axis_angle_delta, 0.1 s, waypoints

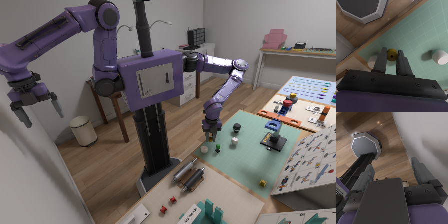R 204 -487 397, 0 0 -100, 0 -100 0, 94. L 348 186 58, 0 -1 -100, 50 87 -1, 26. Base. Camera 850 -295 682, -77 36 -53, 48 87 -10

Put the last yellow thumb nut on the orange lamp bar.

right position: 0.0 0.1 0.1
left position: 0.1 0.0 0.1; rotation: -0.44 0.79 -0.42 0.1; gripper: 0.1
